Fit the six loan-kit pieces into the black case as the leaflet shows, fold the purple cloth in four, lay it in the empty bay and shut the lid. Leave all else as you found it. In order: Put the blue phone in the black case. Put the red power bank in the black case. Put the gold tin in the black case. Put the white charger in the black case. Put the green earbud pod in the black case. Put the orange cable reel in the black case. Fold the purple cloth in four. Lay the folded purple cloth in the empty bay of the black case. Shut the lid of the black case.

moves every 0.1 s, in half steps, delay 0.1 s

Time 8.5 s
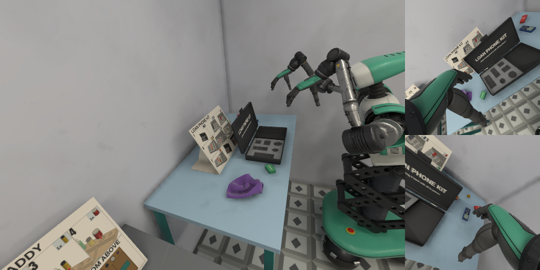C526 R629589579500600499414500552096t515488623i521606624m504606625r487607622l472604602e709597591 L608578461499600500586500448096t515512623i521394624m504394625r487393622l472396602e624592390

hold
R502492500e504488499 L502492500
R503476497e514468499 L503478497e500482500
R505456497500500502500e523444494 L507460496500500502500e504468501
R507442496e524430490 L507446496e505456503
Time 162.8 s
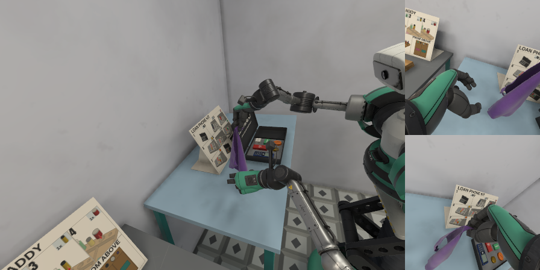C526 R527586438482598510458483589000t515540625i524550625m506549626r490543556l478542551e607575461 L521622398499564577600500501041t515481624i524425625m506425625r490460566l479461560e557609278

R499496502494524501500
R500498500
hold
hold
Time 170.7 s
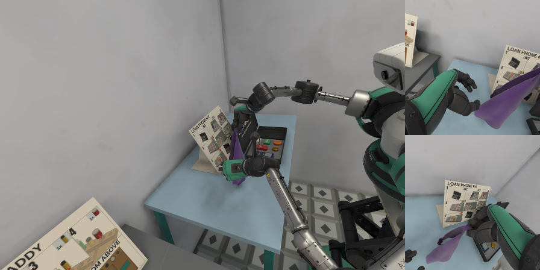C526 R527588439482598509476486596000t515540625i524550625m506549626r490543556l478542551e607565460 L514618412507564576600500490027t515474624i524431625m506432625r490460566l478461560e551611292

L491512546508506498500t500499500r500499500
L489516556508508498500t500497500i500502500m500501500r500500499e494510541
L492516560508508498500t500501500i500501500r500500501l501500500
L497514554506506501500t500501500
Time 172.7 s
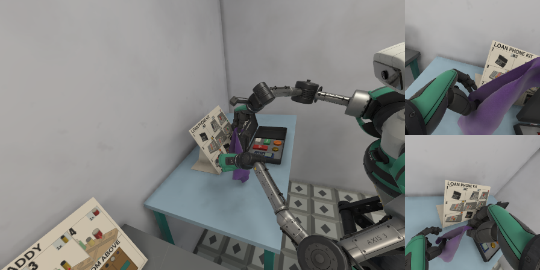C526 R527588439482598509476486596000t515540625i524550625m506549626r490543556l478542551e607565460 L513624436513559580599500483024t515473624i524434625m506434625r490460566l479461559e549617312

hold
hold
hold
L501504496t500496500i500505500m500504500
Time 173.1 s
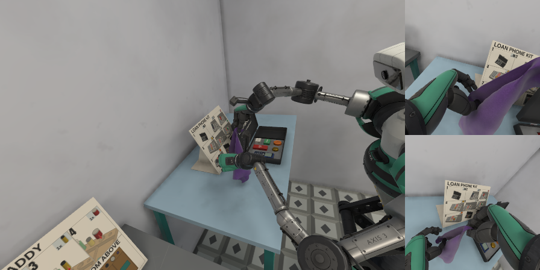C526 R527588439482598509476486596000t515540625i524550625m506549626r490543556l478542551e607565460 L513624436513559580599500483024t515473624i524434625m506434625r490460566l479461559e549617312

L502508493
L504512491t500496500i500506500m500504500
L504514493t500496500i500504500m500505500
L503518495
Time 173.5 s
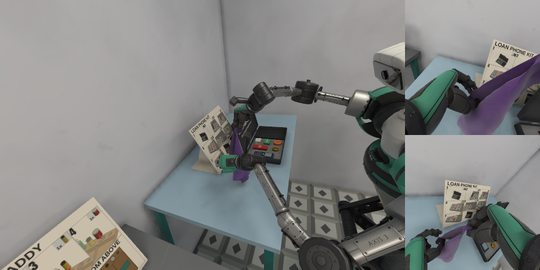C526 R527588439482598509476486596000t515540625i524550625m506549626r490543556l478542551e607565460 L513625435513559580599500483016t515469624i524439626m506438625r490460566l479461559e550617311

L501520496t500496500
L499522496t500497499i500503499r500500499
L499522496t500499500i500500499e501502494
L501520498i500499500
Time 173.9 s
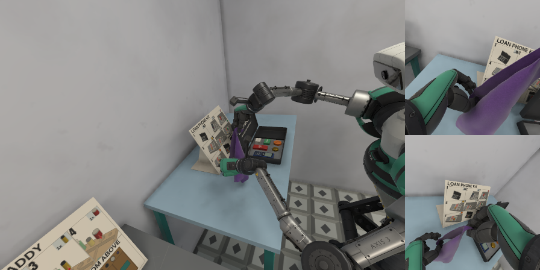C526 R527588439482598509476486596000t515540625i524550625m506549626r490543556l478542551e607565460 L514629434513559580599500483008t515465624i524442625m506442625r490460566l479461559e551619309

L501518498
L502510500
hold
hold
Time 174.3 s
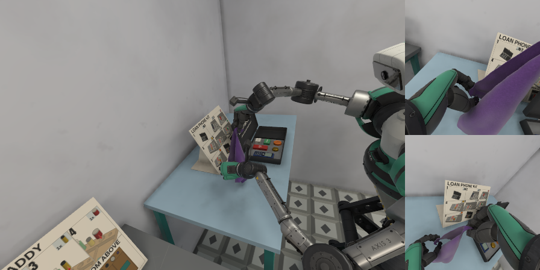C526 R527588439482598509476486596000t515540625i524550625m506549626r490543556l478542551e607565460 L514633433513559580599500483009t515465624i524441625m506442625r490460566l479461559e551620309

L500500500
hold
hold
hold
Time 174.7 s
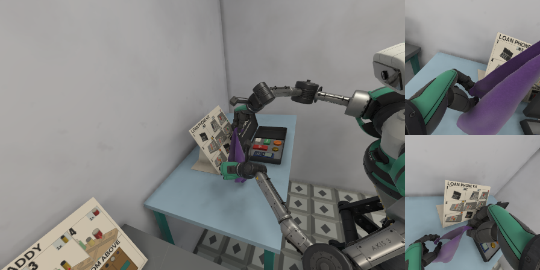C526 R527588439482598509476486596000t515540625i524550625m506549626r490543556l478542551e607565460 L514633433513559580599500483009t515465624i524441625m506442625r490460566l479461559e551620309

hold
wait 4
L500490500
L500480500
L498474500
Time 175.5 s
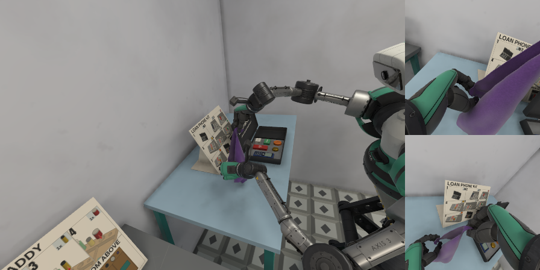C526 R527588439482598509476486596000t515540625i524550625m506549626r490543556l478542551e607565460 L514633433513559580599500483009t515465624i524441625m506442625r490460566l479461559e551620309

L498478499
L497486497
hold
hold
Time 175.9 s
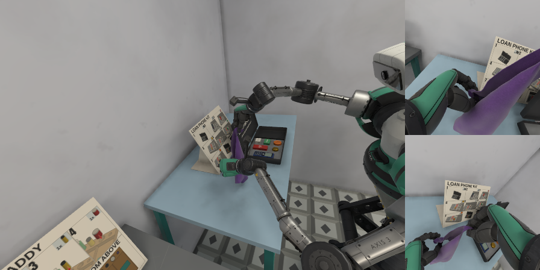C526 R527588439482598509476486596000t515540625i524550625m506549626r490543556l478542551e607565460 L513629433513559580599500483009t515465624i524441625m506442625r490460566l479461559e550618309

hold
Lt500499500i500502500m500501500
Lt500496500i500505500m500504500
Li500505500m500505500
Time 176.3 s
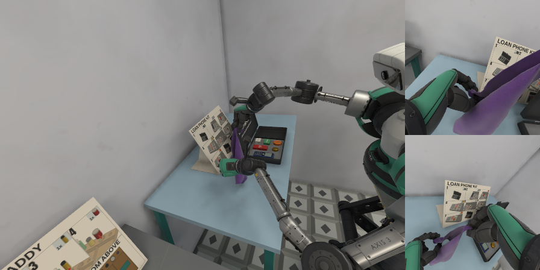C526 R527588439482598509476486596000t515540625i524550625m506549626r490543556l478542551e607565460 L513629433513559580599500483008t515465624i524442625m506442625r490460566l479461559e550618309

Lt500496500i500506500m500505500
Lt500496500i500506500m500505500
Lt500496500i500506499m500505500
Lt500495500i500505499m500506500
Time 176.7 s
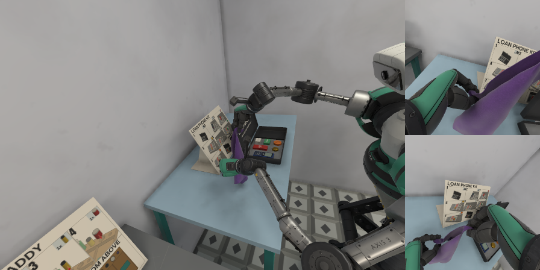C526 R527588439482598509476486596000t515540625i524550625m506549626r490543556l478542551e607565460 L513629433513559580599500483000t515462625i524448626m506447626r490460566l479461559e550618309

Lm500504499
Lt500491497i498505498m499504497
Lt501485496i497507498m499507496r500500497l500500498
Lt501483494i497507497m499509496
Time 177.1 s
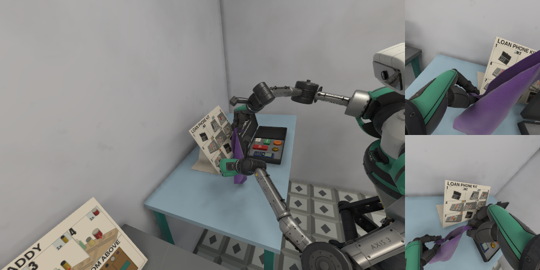C526 R527588439482598509476486596000t515540625i524550625m506549626r490543556l478542551e607565460 L513629433513559580599500483000t515462626i524451625m506449626r490460566l479461559e550618309

Lr500500497l501500497
Li497508497r500500497
Lm499507496r500500497l501499497
Lr500500497
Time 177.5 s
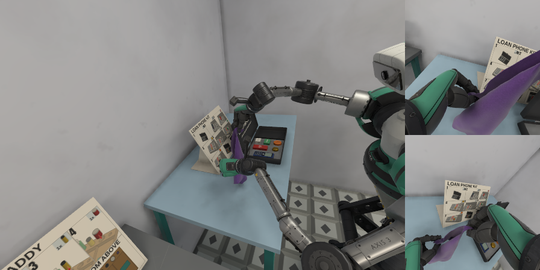C526 R527588439482598509476486596000t515540625i524550625m506549626r490543556l478542551e607565460 L513629433513559580599500483000t515461625i524450626m506451626r490460562l479461556e550618309

Lr500500497l500500498
Lr500499497l500500498
Ll500500498
Ll500499498
R500498500500498502500 L498498499498502500500r499499499
R500496502500492502500e511492510 L495494495497506503500l500499499
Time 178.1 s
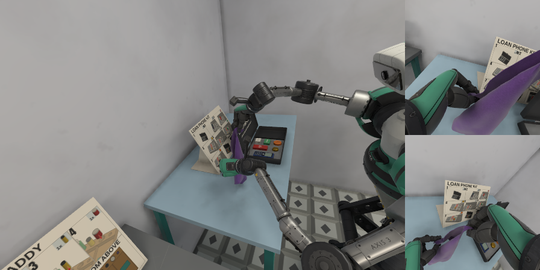C526 R527588439482598509476486596000t515540625i524550625m506549626r490543556l478542551e607565460 L513629433513559580599500483000t515461625i524451625m506451626r490459557l479460552e550618309

R499494506503482503500e523480519 L491486490492510508500r499499499l500499499
R501492512503472503500 L485480481484518512500r500499499
R502494518505458503500 L479468472476526518500r500498499
R504502526506446501500e559510556 L477464465467532525500
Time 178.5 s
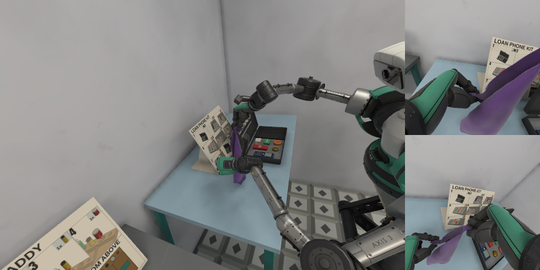C526 R527586440478597508462484591000t515540625i524550625m506549626r490543556l478542551e611562463 L511626430516566573596505474000t515461625i524451625m506451626r490458556l478459551e548613307

R504508534508436500500e568518559 L474452461462536530500
R503514538512432497500e570534557 L477444456459538535500
R501522537516428496500e565536548 L481434457458538539500
R497528532517428496500 L486428458459536543500
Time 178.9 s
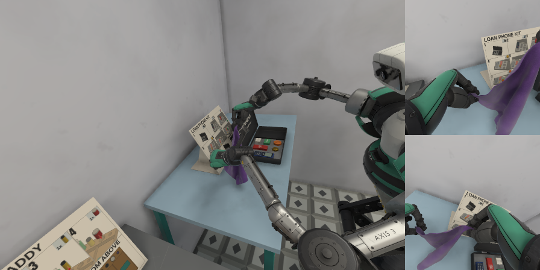C526 R527589447477597506426479564000t515540625i524550625m506549627r490543556l478542551e624567475 L505617421514586549585515449000t515461625i524451625m506451626r490457556l478459551e543601304

R493534522520430497500 L489430466460534547500
R487532515522434497500 L493432473464532548500
R486526510522442499500 L497440480470528545500
R487518505520452499500 L498450484477522541500
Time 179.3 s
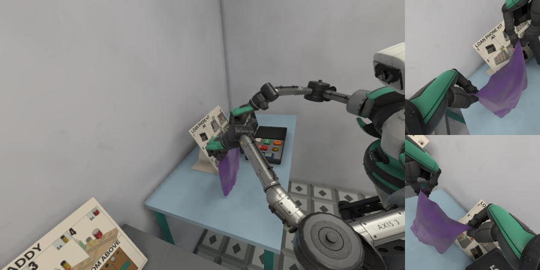C526 R525595451476597509405475519000t515540625i524550625m506549627r490543556l478542551e633572481 L503604413492597523564523427000t515461625i524451625m506451626r490457556l478459551e541589304

R487510499517466502500 L497464488483516533500
R491504498511478501500 L498476492489510523500
R495502497507488502500 L499486496495506512500
R498500499502494501500
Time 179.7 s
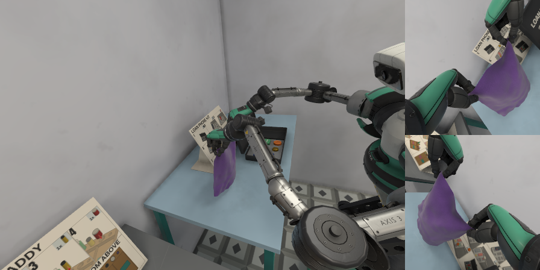C526 R523597452473595514404474495000t515540625i524550625m506549627r490543556l478542551e634575481 L501597411473595514551526418000t515461625i524451625m506451625r490457556l478459551e540584304

hold
L500498500
hold
L500498500500500502500
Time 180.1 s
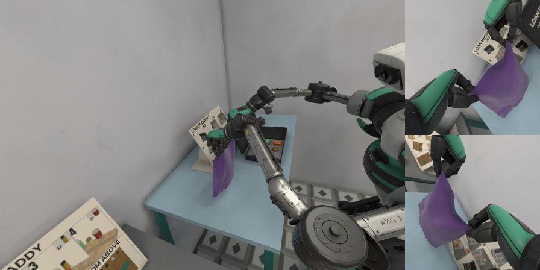C526 R522597452472595514404473494000t515540625i524550625m506549627r490543556l478542551e635575481 L501597411473595514550526418000t515461625i524451625m506451625r490457556l478459551e540584304

hold
L502500500
hold
hold
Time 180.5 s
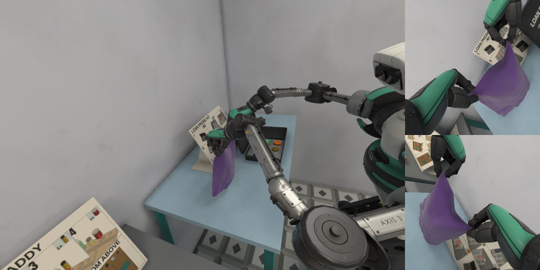C526 R522597452472595514404473494000t515540625i524550625m506549627r490543556l478542551e635575481 L501597411472595514550527418000t515461625i524451625m506451625r490457556l478459551e540584304

hold
R502500500
hold
hold
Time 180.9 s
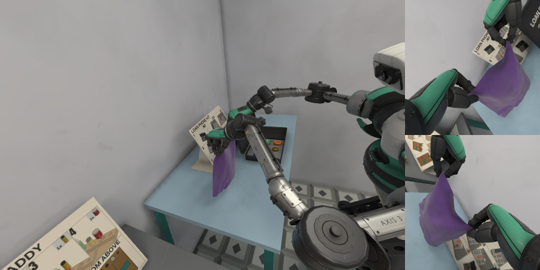C526 R523597452472595514404473494000t515540625i524550625m506549627r490543556l478542551e635575481 L501597411472595514550527418000t515461625i524451625m506451625r490457556l478459551e540584304

hold
R500500500 L500500500
R496508501503500503500 L494510501501500504500e501498494
R494522499503500505500e502504501 L492522500503500505500
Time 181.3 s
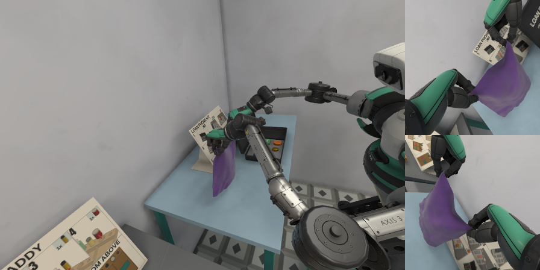C526 R523597452472595514404473494000t515540625i524550625m506549627r490543556l478542551e635575481 L501597411472595514550527418000t515461625i524451625m506451625r490457556l478459551e540584304

R503540497 L501540494
R517552492500500502500 L514552488
R535558483 L530558480500500502500
R548554478 L545554474
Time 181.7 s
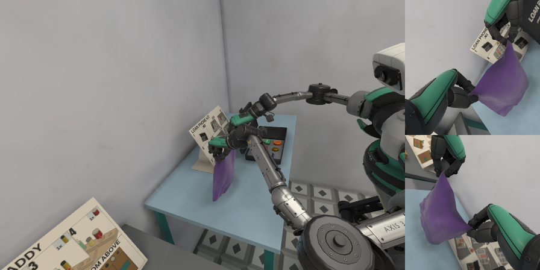C526 R524606451470594516405471493000t515540625i524550625m506549627r490543556l478542551e636577482 L502606410470594516549529418000t515461625i524451625m506451625r490457556l478459551e541587300

R565546470 L561546464
R573538463 L570538460
R579534460e548508511 L576534457
R578534458e546506509 L576536459498500499500
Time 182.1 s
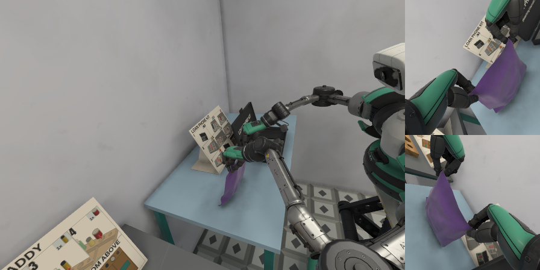C526 R537615444470594516405470493000t515540625i524550625m506549627r490543556l478542551e645582485 L515615402469594516549530418000t515461625i524451625m506451625r490457556l478459551e544591291

R575540461497500495500 L575540461496500493500
R571546462493500487500 L571546462493500489500
R566552465492500485500 L566552465492500485500e514502474
R564554466492500483500 L562556468490500486500
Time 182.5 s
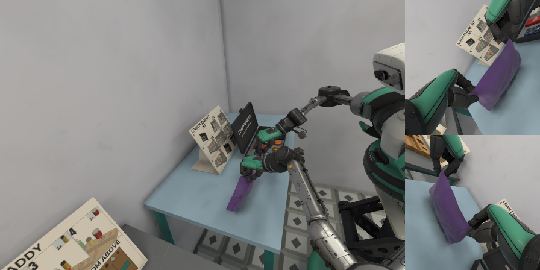C526 R552624437474596513403474494000t515540625i524550625m506549627r490543556l478542551e653584487 L530624394474595514550526417000t515461625i524451625m506451625r490457556l478459551e548593283

R560556469492500483500 L558556469490500484500
R554554470492498483500 L555554472492500483500
R542546477495498487500 L542546477492500485500
R529534485495500489500 L529534485494500491500
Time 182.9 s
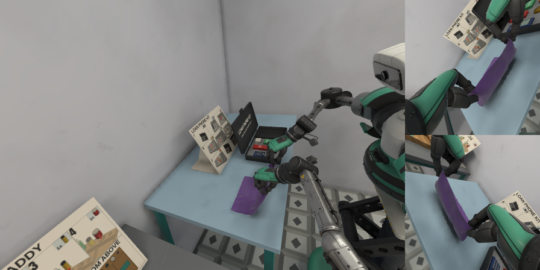C526 R564635430484598508401484495000t515540625i524550625m506550627r490543556l478542551e658587487 L542635388484598509553516416000t515461625i524451625m506451625r490457556l478459551e551595279

R515518492 L515518492497500495500
L505506497
hold
R500498500
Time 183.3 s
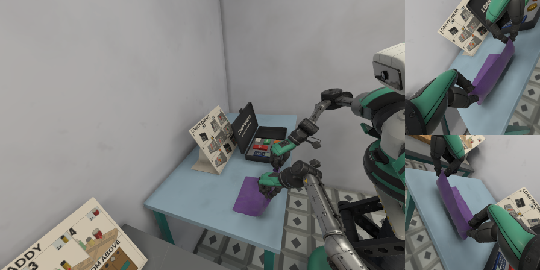C526 R567639429488599506401488495000t515540625i524550625m506550627r490543556l478542551e658588487 L545639386488599506553512416000t515461625i524451625m506451625r490457556l478459551e552596278

hold
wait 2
R487502505500500498500 L487502505500500498500
R470504513499500496500 L470504513499500496500
R450510525497500495500e468494497 L450510523497500495500
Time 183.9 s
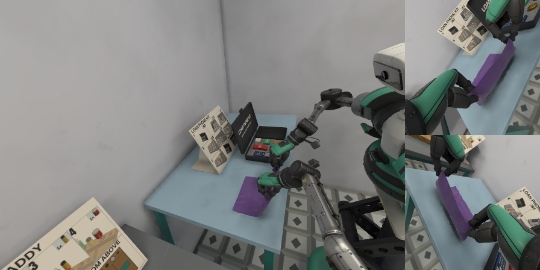C526 R566639429489599506401489495000t515540625i524550625m506550627r490543556l478542551e658588487 L543639387488599506553511416000t515461625i524451625m506451625r490457556l478459551e551596278

R436516532496500493500 L437514530496500493500
R431522536496498491500 L431522531496500491500
R434526533494498491500 L433526531495500489500
R440530531493500489500 L439530529495498489500e483504541
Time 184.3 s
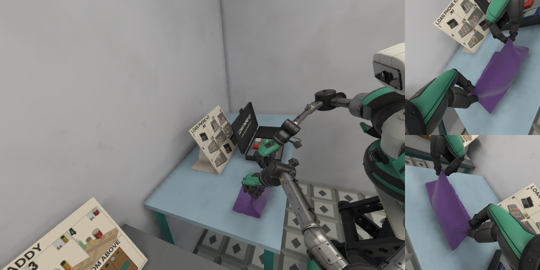C526 R553643436495600503400495495000t515540625i524550625m506550627r490543556l478542551e650588486 L531643393494600503554506416000t515461625i524450625m506451625r490457556l478459551e548597284

R444534530495500489500 L445532528495498489500
R449536527495500489500 L450536525495500489500
R456540523493500489500 L458542521493500489500
R465542519493500489500 L465544519493500487500
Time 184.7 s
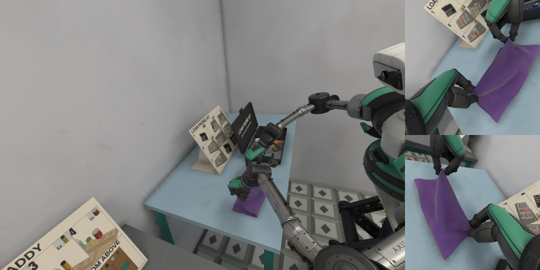C526 R542650441503600499400503495000t515540625i524550625m506550627r490543556l478542551e640590483 L520650398503600499554497416000t515461625i524450625m506451625r490457556l478459551e545599293

R471544515493500489500 L471542515495500487500
R479538514495500489500 L478538512495500489500
R484532510496500491500e474504488 L483532508496500493500
R491518504 L493518504497500497500
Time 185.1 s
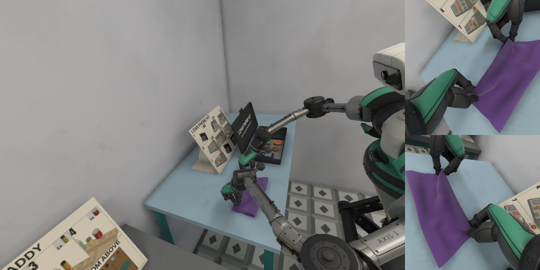C526 R537658444511599494401511494000t515540625i524550625m506550627r490543556l478542551e634593480 L515658401511599494553489416000t515461625i524450626m506451625r490457556l478459551e544602300

hold
hold
hold
hold
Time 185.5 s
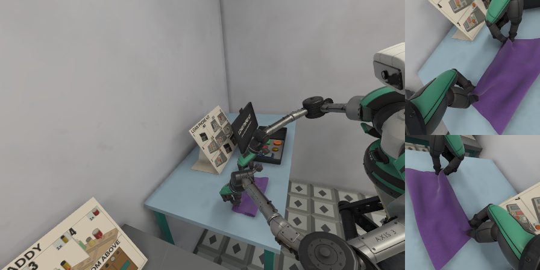C526 R536660444512599494401512494000t515540625i524550625m506550627r490543556l478542551e632593479 L514660401512599493553488416000t515461625i524450626m506451625r490457556l478459551e544602302

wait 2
Rt501510497i499499499m500496497r500499501l501499501 L500500500t501490496i499503498m500501498r500501501l500500501
Rt501496499i500511501m500509499r500498504l501498503 Lt501503499i501489502m501489500r500502504l501501503
Rt500484499i500519501m500521500r500499506l501497506 Lt500515499i501482500m500482500r500501506l501502507
Rt499481500i500518500m499519499r500498508l501498506 Lt500519500i501481499m500480500r500502508l500502505
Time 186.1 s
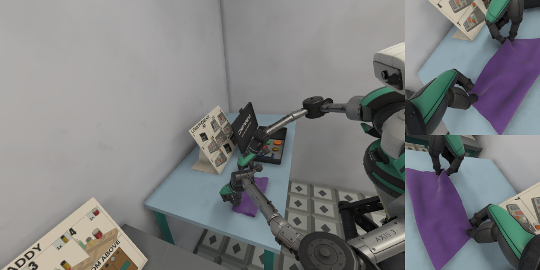C526 R536660444512599494401512494001t516540624i524556626m507555626r490541559l479540553e632593479 L514660401512599493554488416001t515461624i525445626m507445625r490458558l479459553e544602302

Rl500499505 Lt500514500i499487499
Rt500494500l500500503 Lm500494500l500500502
Lm500499500r500500502
Rr500500501 Lr500500501l501500502
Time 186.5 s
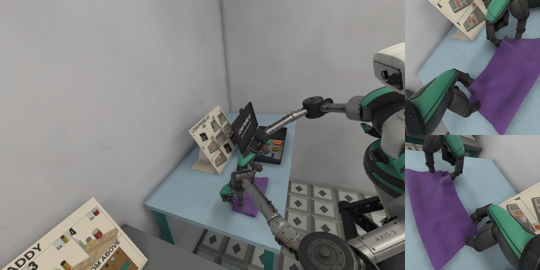C526 R536660444512599494401512494034t515523625i524571626m506571626r490540565l479539559e632593479 L514660401512599493553488416034t515478624i524428626m506428625r490460566l478461558e544603302

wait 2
R500488500 L500488500
R500472498 L500472498
R493460479500490502500 L501450487502498501500
R484460452503476505500 L503436470503498503500
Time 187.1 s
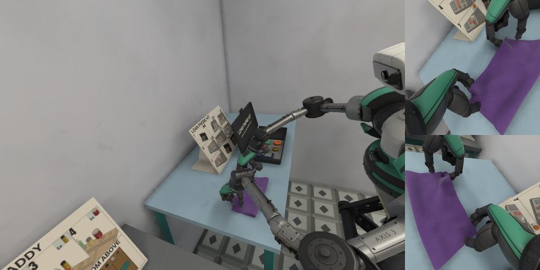C526 R536657444512599493401512494034t515522625i524571626m506572626r490540566l479539560e632592479 L514657401512599493553488416035t515478624i524428626m506429625r490460566l479461559e544602302

R472468418504460507500 L505440435501494506500
R462478396502448508500 L507454403501488506500e522466404
R459484384499440506500 L509466385501486504500
R461484382499436506500e429504447 L508466381503484503500
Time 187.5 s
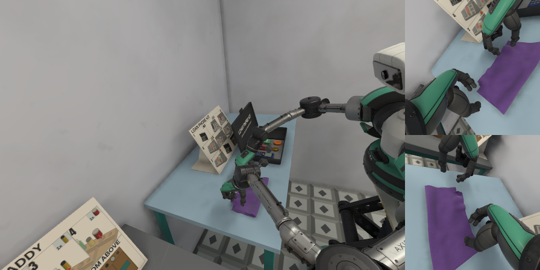C526 R531651430509600498405508470034t515522625i524571626m506572626r490540566l479539560e624592475 L515646390508600496558491419035t515478624i524428626m506429625r490460566l479461559e546596289

R466482381500434508500 L508466383503484503500
R471484382500432508500 L510466382501484504500
R479490388498434507500 L512470382499486504500
R481490400496438507500 L513472384501488504500
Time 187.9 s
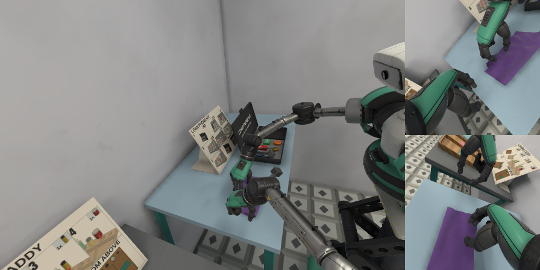C526 R523648406505600502428505430034t515522625i524571626m506572626r490540566l479539560e610593463 L516639366506600499567495426035t515478624i524428626m506429625r490460566l479461559e557589268

R489502431496456507500 L496476402501490506500
R496516466497478505500 L478478427501492506500
R501518494499494502500 L467484467499494504500
L467490498499496502500
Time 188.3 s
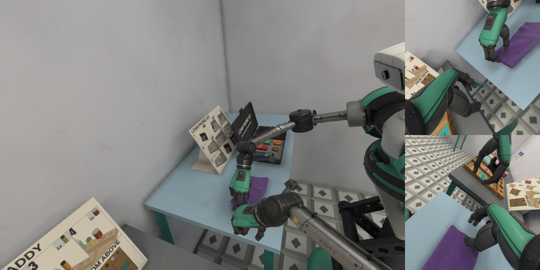C526 R521648391501600500454501411034t515522625i524572626m506572626r490540566l479539560e603597452 L516634346501600500572499431035t515478624i524428626m506429625r490460566l479461559e572580254

L476496512
hold
hold
hold
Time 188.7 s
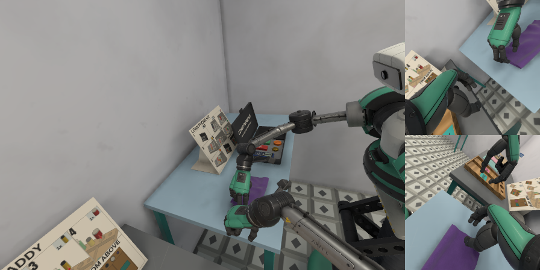C526 R520650391500600500454500411034t515522625i524572626m506572626r490540566l479539560e603598452 L511633346500600500573500432035t515478624i524428626m506429625r490460566l479461559e570581256

R500500500
hold
Rt500499500i500501500m500501500
R495508503500502500500t500498500i500502500m500502500
